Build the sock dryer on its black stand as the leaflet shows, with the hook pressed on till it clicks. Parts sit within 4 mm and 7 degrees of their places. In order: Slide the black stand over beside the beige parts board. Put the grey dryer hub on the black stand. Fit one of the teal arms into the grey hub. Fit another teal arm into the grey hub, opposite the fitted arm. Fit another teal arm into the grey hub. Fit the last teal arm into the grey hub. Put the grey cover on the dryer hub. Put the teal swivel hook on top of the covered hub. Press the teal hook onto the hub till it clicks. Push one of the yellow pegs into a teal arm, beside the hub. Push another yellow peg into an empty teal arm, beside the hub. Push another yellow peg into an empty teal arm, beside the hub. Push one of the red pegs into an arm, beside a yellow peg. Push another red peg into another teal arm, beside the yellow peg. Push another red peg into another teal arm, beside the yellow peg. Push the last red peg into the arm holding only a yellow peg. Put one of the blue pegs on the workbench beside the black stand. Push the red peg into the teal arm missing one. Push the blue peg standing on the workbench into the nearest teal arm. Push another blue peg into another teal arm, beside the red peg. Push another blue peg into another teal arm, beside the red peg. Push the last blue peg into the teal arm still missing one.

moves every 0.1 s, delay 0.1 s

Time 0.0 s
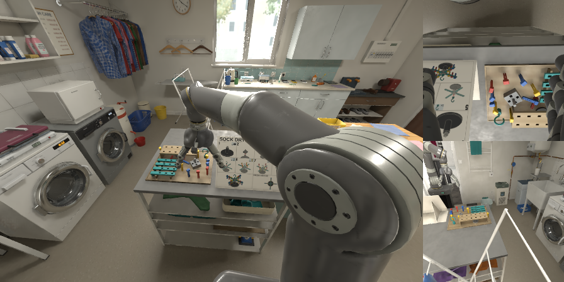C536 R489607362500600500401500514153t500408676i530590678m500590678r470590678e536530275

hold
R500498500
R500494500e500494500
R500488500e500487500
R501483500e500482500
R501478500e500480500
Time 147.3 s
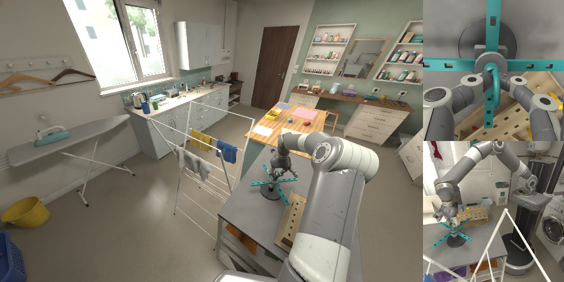C536 R606678404509600503599491514000t500487674i530608670m500510677r470612667e583562317

R500513500r500492505
R499513500
R499513500i500503498r500493504
hold
hold
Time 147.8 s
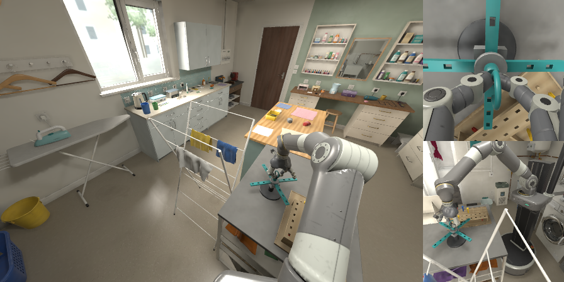C536 R606678404509600503599490514000t500487674i530604673m500510677r470601674e583562317

R499509500
R499506500r500498501
R499502500
R500499500
R500497500
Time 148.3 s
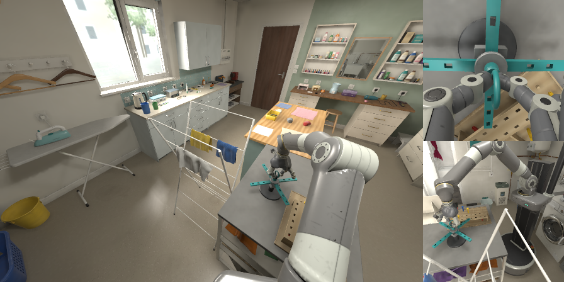C536 R606677403509600502599491514000t500487674i530604673m500510677r470599675e583562316

R499495500
R499495500
hold
R500499500
hold
hold
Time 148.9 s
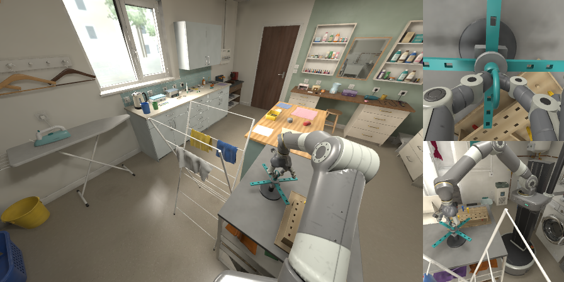C536 R606676403509600502599491514000t500487674i530604673m500510677r470599675e583561316

R500501500
R500502500
R500502500
R500502500t500521489i500503498m500466480r500499500
Rt500507497i500501499m500487495
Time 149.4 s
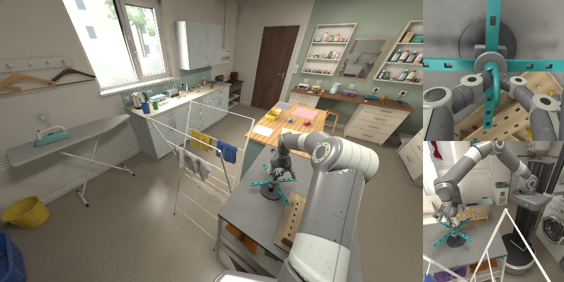C536 R606677403509600502599491514000t500487674i530604673m500510677r470599675e583562316

Rt500499500i500501500m500501500r500501500
Rt500498500m500502500r500501500
Rt500497500i500502499m500503500
Rt500497500m500503500
Rt500494500i500510493m500506500r500512492
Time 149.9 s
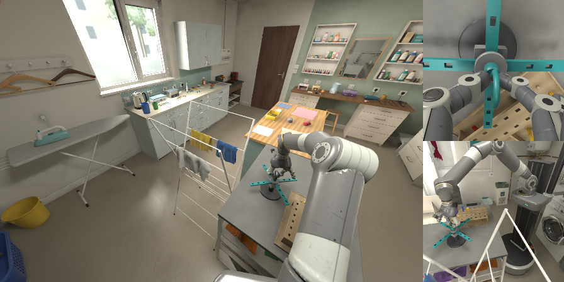C536 R606677403509600502599491514007t500483675i530605672m500513678r470599675e583562316

Ri500510493r500519488
Rt500497501i500515489r500520487
Rr500514490
Ri500509493
Ri500505495r500504496
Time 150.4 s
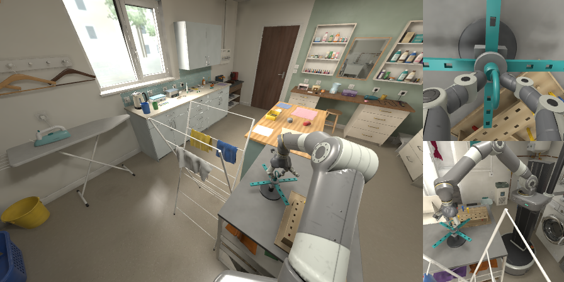C536 R606677403509600502599491514017t500479676i530621660m500518678r470621660e583562316

Ri500503497r500503497
Ri500504496
Ri500503497
R500498500t500499500i500503497m500502500
R499489499i500503497
R499477499i500503497e499492493
